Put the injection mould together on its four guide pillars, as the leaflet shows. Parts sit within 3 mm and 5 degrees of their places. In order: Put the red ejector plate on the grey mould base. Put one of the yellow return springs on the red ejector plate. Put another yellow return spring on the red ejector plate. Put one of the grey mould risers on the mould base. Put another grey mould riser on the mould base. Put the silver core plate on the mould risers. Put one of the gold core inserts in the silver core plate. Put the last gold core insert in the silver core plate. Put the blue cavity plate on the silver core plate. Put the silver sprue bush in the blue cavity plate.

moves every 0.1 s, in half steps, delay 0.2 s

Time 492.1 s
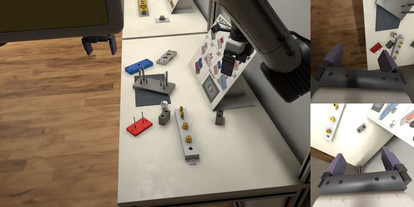C538 R563617452495600508564497577094e567570366 L443618492509599506598492479094e378566436

hold
R489500498 L502500489
R473500497 L503500473
R455500496 L501500456
R443500497 L503500443
R446500497 L504502444
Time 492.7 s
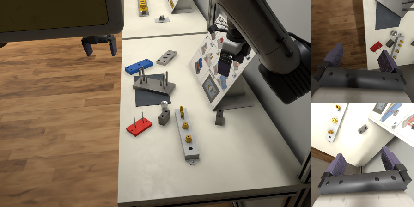C538 R559617451495600508564497577094e566571366 L444618488509599506598492479094e377567434

R457500497 L503502457
R475500499 L503500476
R491500499
hold
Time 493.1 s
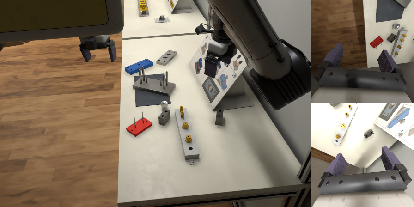C538 R549617450495600508564497577094e561574366 L444618479509599506598492479094e373571430

L500500500
hold
B500500498
B502500494
B503500488
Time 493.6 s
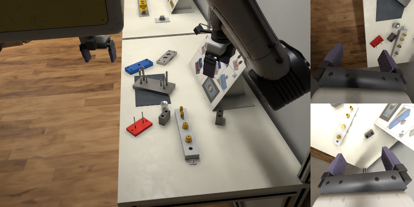C538 R548617450495600508564497577094e561574366 L445618477509599506597492479094e372571429

B505500482
B507500475
B509500469
B510501464
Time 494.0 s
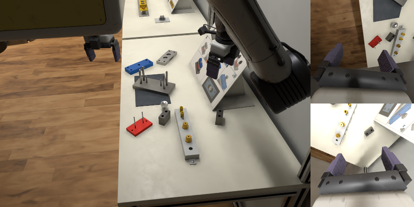C538 R552617447495600508567497574094e561574363 L449618479509599505597492475094e375571433

B512501459
B514501453
B516503448
B518504443
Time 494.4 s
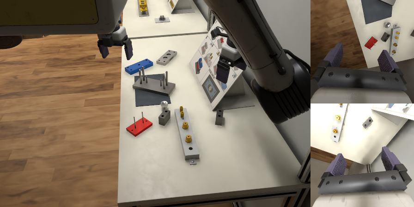C538 R560617440496600509576497565094e559574355 L462618483510599504593493464094e382571445

B520504439
B522505435
B523507431
B524510427
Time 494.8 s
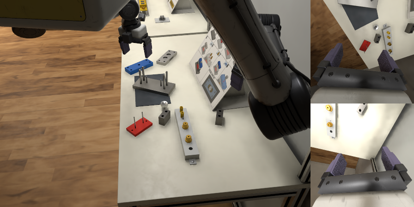C538 R570617427498600509586497551094e554574344 L481618487510599502585492448094e395571463

B525512425
B527513423
B527516420
B526519418
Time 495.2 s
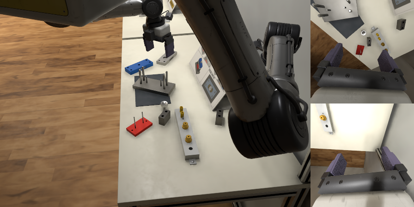C538 R576617412500600510594497533094e543574332 L501618488510599500573493432094e414571484

B526520417
B526522416
B524524416
B522525416
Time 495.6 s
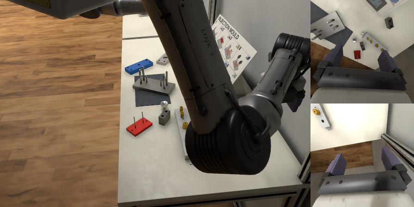C538 R576617391503600509600497505094e525574324 L525618485510599497551492414094e437571503

B520526417
B518527418
B516528419
B513528420
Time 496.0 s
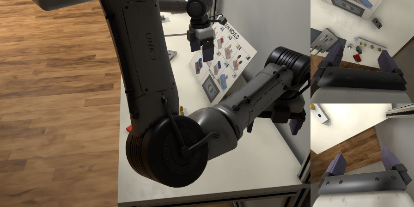C538 R566617372505600508598497480094e501574321 L541618476509599495528492404094e462571516

B511527423
B510525426
B507524429
B505523433
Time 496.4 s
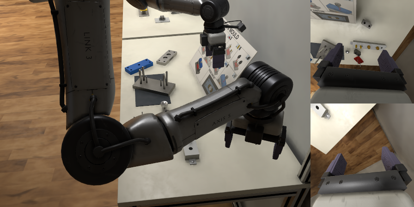C538 R550617357507600507590497457094e474574324 L551618465508599493504493400094e484571522

B504521437
B502519441
B501517445
B500515450
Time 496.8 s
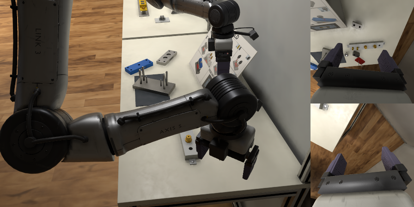C538 R532617347508600505579497439094e450574330 L554618452506599491484493402094e501571522

B500513455
B500511461
B499509467
B499508472
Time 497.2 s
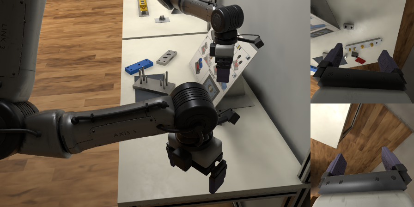C538 R516617341509600504569497428094e432574337 L553618441505599491469492405094e512571519

B499506478
B499504484
B500502490
hold
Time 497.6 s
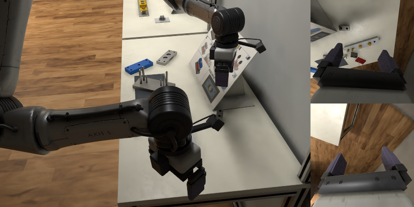C538 R507617339509600503564497423094e421574341 L552618436504599490462493408094e517571516

hold
hold
hold
L483510504499492497460
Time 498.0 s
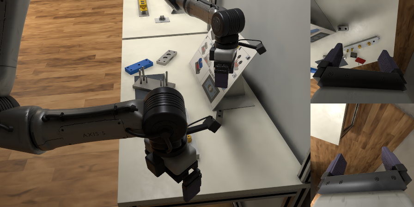C538 R505617338509600503563497422094e420574342 L552618435504599490461492408094e519571515

L465520507500484496460
L445532513500476496460
L436538516500470493500
L426542517501466491460
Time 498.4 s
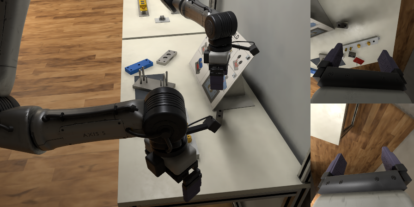C538 R505617338509600503563497422094e420574342 L547621436507599491468493405091e516573516

L425542514501466491460
L427544516501466491460
L427544518503464492462
L425542519503464492500e428532507
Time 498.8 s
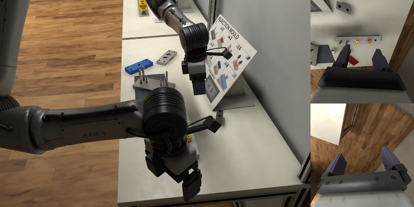C538 R505617338509600503563497422094e420574342 L531630439515599494493495400055e504581520

L424542516503466492500e424530505
L424544516504466493500
L426542517504466493500
L425542519504466493500
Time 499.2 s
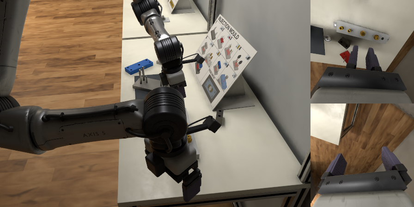C538 R505617338509600503563497422094e420574342 L514640443522598501520496402022e488588522

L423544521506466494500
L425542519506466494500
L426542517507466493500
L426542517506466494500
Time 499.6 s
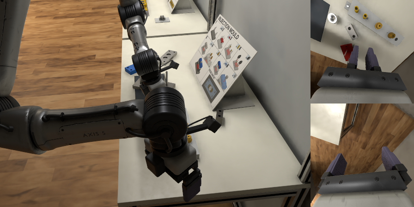C538 R505617338509600503563497422094e420574342 L498649447525596511545499411022e473592522

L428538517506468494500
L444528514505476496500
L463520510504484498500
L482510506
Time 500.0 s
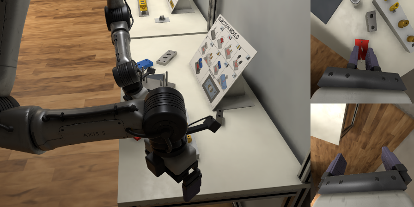C538 R505617338509600503563497422094e420574342 L482658451525594522565500424022e459593519

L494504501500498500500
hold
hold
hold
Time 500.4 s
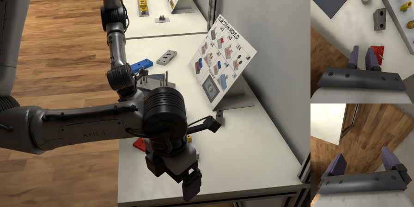C538 R505617338509600503563497422094e420574342 L478660452525594524569500428022e455594519

L508498476500494500500
L518500452502488501500
L526500429502482501500
L529500419500480500500
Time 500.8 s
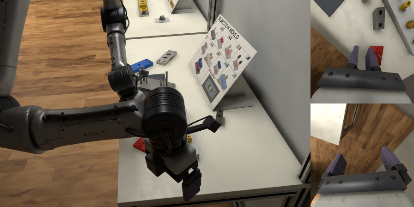C538 R505617339509600503563497422094e420574342 L479660449524594525571500430022e455594516

L524498428500484500500
L517498450500488500500
L508500476
L501500494
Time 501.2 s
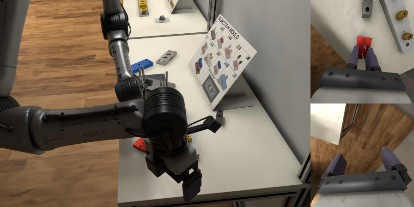C538 R505617338509600503563497422094e420574342 L485660433520594528580501440022e458593498

L500500500
hold
L500502500499498502500
L499518502497498501500
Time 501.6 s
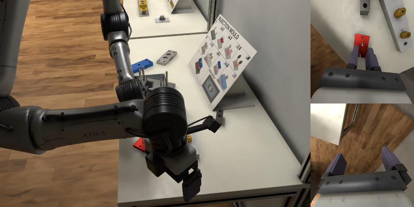C538 R505617338509600503563497422094e420574342 L486660431520594529581501441022e459592494

L500538500
L500552500
L500556500
L500544500
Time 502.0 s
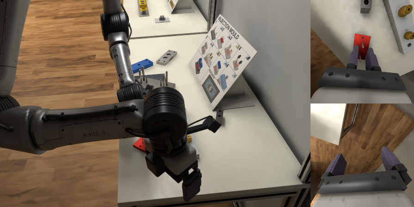C538 R505617338509600503563497422094e420574342 L486666431519594528581500442022e459592493

L500528500
L500514500
hold
hold
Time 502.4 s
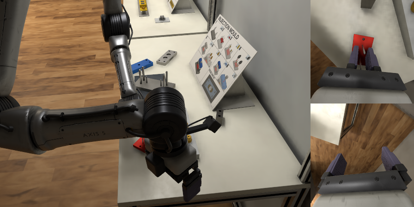C538 R505617338509600503563497422094e420574342 L486675432519594528581500442022e460591488

L500500500500500500478
hold
hold
hold
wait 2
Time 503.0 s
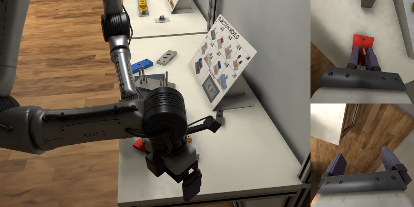C538 R505617338509600503563497422094e420574342 L486675431519594528581500442018e460591488

hold
hold
L500476500
L500448504500502500500
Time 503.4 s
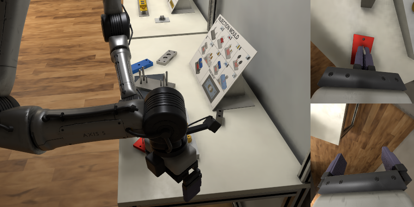C538 R505617338509600503563497422094e420574342 L486675431519594527581500442003e460591488

L502426520500510500500
L504416543500518500500
L506430565500528500500
L508452578501534498500
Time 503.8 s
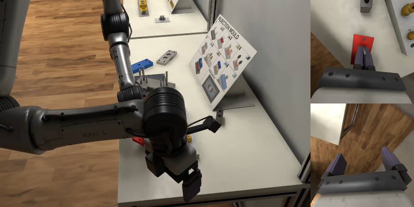C538 R505617338509600503563497422094e420574342 L486665433520594526579500439003e459593496

L511470585503536499500
L511480585502538501500
L510486586500538500500
L508488585500538500500
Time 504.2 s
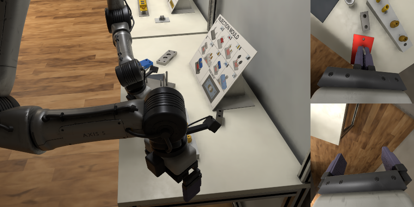C538 R505617338509600503563497422094e420574342 L487653446526594522565500424003e461594518

L508488585500538500500
L509488584500538500500
L508488585500536500500
L509486584500536500500
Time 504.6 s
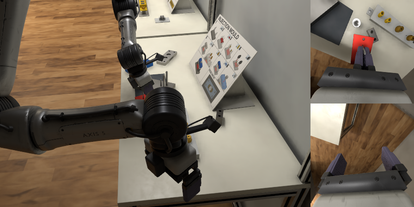C538 R505617338509600503563497422094e420574342 L489650468531594512537500407003e466588541

L507486582500538500500
L507488582500538500500
L507488582500536500500
L508486585500536500500
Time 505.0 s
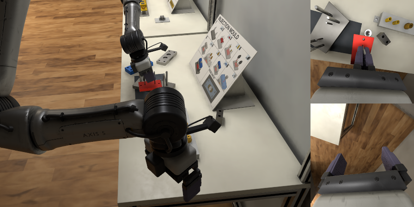C538 R505617338509600503563497422094e420574342 L491647484533594504513500401003e471577562

L508488585500538500500
L506492584500538500500
L505502579500534500500
L506516570500532500500
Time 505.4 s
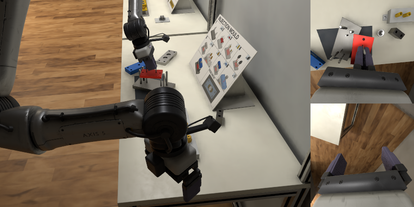C538 R505617338509600503563497422094e420574342 L493644505533594493480500402003e475561579

L504542547500522500500
L502560523501510498500
L500556504
L499540502502500501500
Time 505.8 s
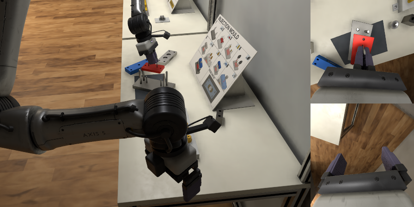C538 R505617339509600503563497422094e420574342 L494649520531594486459500409003e476551587

L501520503
hold
hold
L498500499
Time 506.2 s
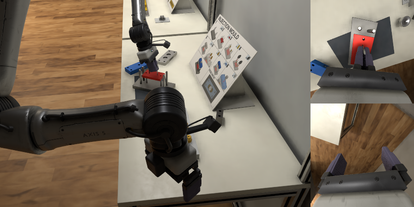C538 R505617338509600503563497422094e420574342 L494658520530594486457500410003e475556584

L498504499498500499500
L498508499
L500510500
L500514500
L500520500
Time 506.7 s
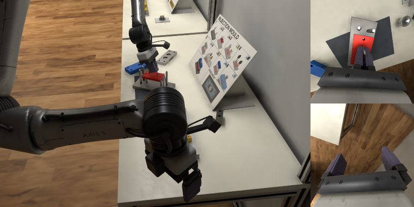C538 R505617338509600503563497422094e420574342 L493659520531594485458500409003e475557583

L500524500
L500526500
L500526500
L500522500
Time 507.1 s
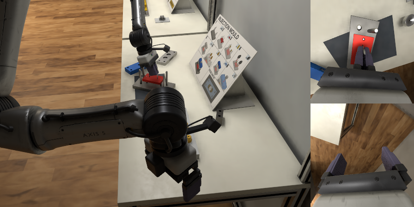C538 R505617338509600503563497422094e420574342 L494664520531594485458500409003e475559581

L500516500
L500510500
L500506500
hold
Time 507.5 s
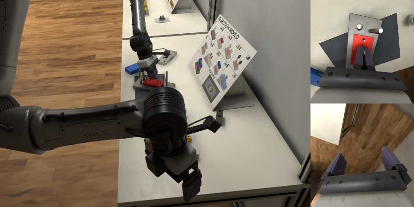C538 R505617338509600503563497422094e420574342 L494669520531594485458500409003e474562579

hold
hold
L500500500500500500500
hold
hold
hold
L500500500500500500511
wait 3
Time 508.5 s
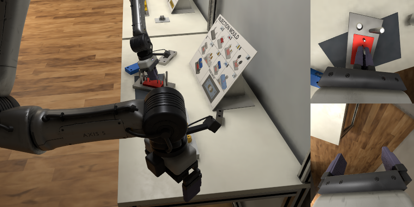C538 R505617338509600503563497422094e420574342 L493669520531594486458500409003e474563578

L500498500
L500480500
L500456500500500500514
L503438499
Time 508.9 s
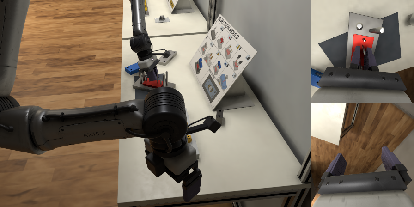C538 R505617338509600503563497422094e420574342 L493669520531594486458500409014e474563578

L505428492500502500500
L518440464500508500500
L532460433500514500500
L543482409501520503500
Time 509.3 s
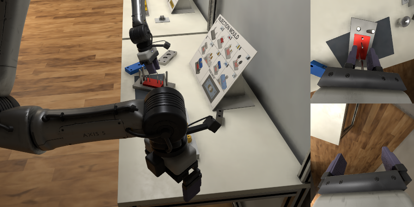C538 R505617338509600503563497422094e420574342 L494657519531594485457500410028e476556584

L545496401502522504500
L548504400501522503500
L548508400502522501500
L548510400502522501500
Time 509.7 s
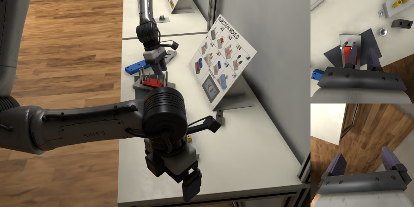C538 R505617338509600503563497422094e420574342 L502651502527595482445500416028e485561576

L548514400501522503500
L546526408502522501500
L540540417502520501500
L527548441502512501500
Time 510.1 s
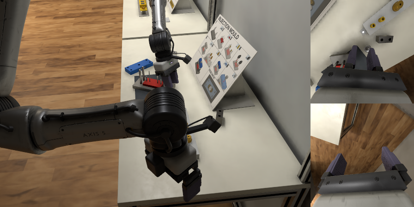C538 R505617338509600503563497422094e420574342 L513654479522595479432500427028e498569560

L514546471502506501500
L503530492
hold
hold
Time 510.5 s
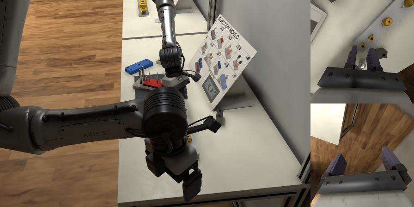C538 R505617338509600503563497422094e420574342 L520664466519596478425500434028e504574544

hold
L500520500
L498538499499502502500
L498540499
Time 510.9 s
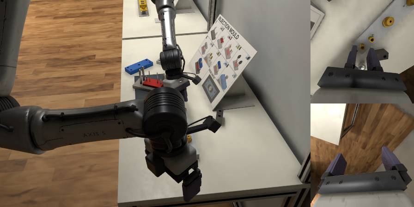C538 R505617338509600503563497422094e420574342 L520665466519596478424500434028e504574543

L500530500
L500516500
hold
hold
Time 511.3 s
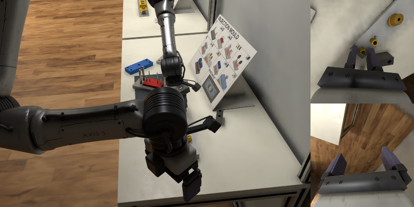C538 R505617338509600503563497422094e420574342 L520673466518596478424499435028e503577539

L500500500500500500472
hold
hold
hold
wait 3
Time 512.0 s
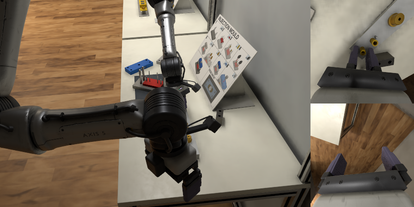C538 R505617338509600503563497422094e420574342 L519673466518596478424499435019e503577539

hold
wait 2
L499476502
L499450506500498500500
L491430525500494500500
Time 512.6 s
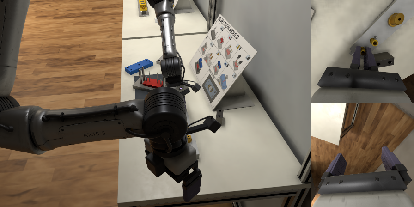C538 R505617338509600503563497422094e420574342 L519673466518596478424499435012e503577539

L480424547500488500500
L471438574500482500500
L466458589500478500500
L462472599500476500500
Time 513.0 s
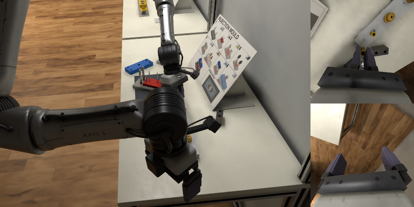C538 R505617338509600503563497422094e420574342 L517659471520596479427500432012e503572550

L460482602501476498500
L460488602501476498500
L460490602500476500500
L462500599500476500500
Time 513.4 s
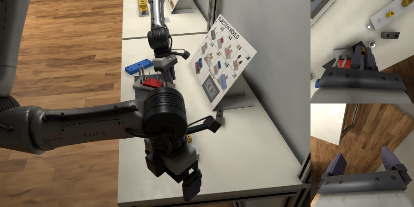C538 R505617338509600503563497422094e420574342 L509652492523596482440500420012e493564569

L464514591500478500500
L474536561500486500500
L488552530500494500500
L496552510500498500500
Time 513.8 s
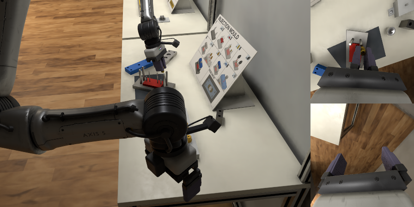C538 R505617338509600503563497422094e420574342 L501652513526596487455500411012e483556582

L499540502
L499522502
hold
hold
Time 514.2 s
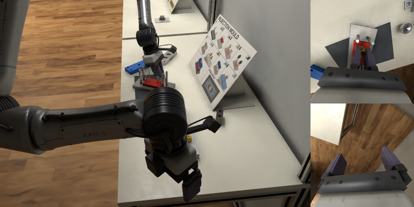C538 R505617338509600503563497422094e420574342 L499663518527596488458500409012e480559579

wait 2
L501502498
L501506498
L500508500
L499510502
